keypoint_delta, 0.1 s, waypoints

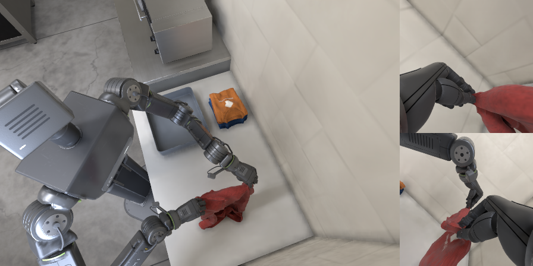R -44 879 89, 45 86 25, 75 -51 41, 1, tips 12 30 106, 19 44 106, 3 43 107, -11 39 103, -24 40 92. L 151 880 157, 36 91 -21, -77 42 48, 0, tips 13 -33 106, 19 -43 106, 2 -40 105, -10 -38 102, -23 -40 92. Base. Camera 1208, -5 92 40, 100 5 0

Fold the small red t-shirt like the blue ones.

R500500500503498502496503498t504529487i497484493m501491495r500499500l500500500 L501501501500499499500499499t503472487i497515494m502507496r500499500l500499500 B500500500
